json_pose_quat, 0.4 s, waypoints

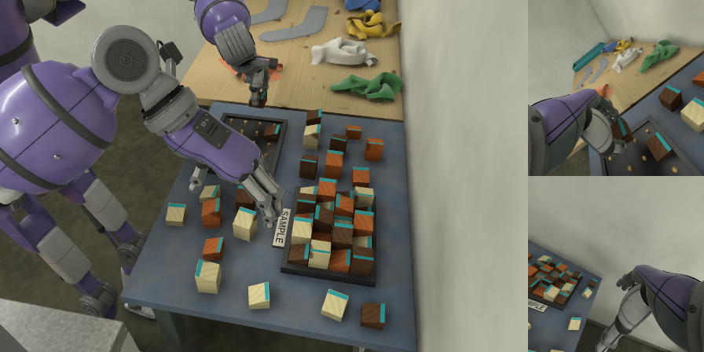R 563 -166 309, 0 0 -100, 100 0 0, 96, tips 15 -12 123, 21 106 124, 4 106 125, -13 107 122. L 412 330 116, 0 0 -100, 8 -100 0, 33, tips 15 -23 124, 24 -70 125, 6 -71 125, -10 -43 55. Base. Camera 732 -508 730, -24 66 -71, 94 34 -1
{"right": {"position": [0.563, -0.166, 0.309], "rotation": [0.001, 0.707, 0.707, 0.001], "gripper": 0.096, "thumb": [0.015, -0.012, 0.123], "index": [0.021, 0.106, 0.124], "middle": [0.004, 0.106, 0.125], "ring": [-0.013, 0.107, 0.122]}, "left": {"position": [0.412, 0.330, 0.116], "rotation": [0.001, 0.999, 0.038, 0.002], "gripper": 0.033, "thumb": [0.015, -0.023, 0.124], "index": [0.024, -0.070, 0.125], "middle": [0.006, -0.071, 0.125], "ring": [-0.010, -0.043, 0.055]}, "base": [0.000, 0.000, 0.000]}

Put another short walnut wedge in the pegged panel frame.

{"right": {"position": [0.562, -0.166, 0.309], "rotation": [0.000, 0.707, 0.707, 0.000]}, "left": {"position": [0.412, 0.339, 0.064], "rotation": [0.000, 0.997, 0.072, 0.000], "gripper": 0.018, "thumb": [0.017, -0.047, 0.117], "index": [0.022, -0.057, 0.122], "middle": [0.005, -0.059, 0.121], "ring": [-0.010, -0.042, 0.056]}}
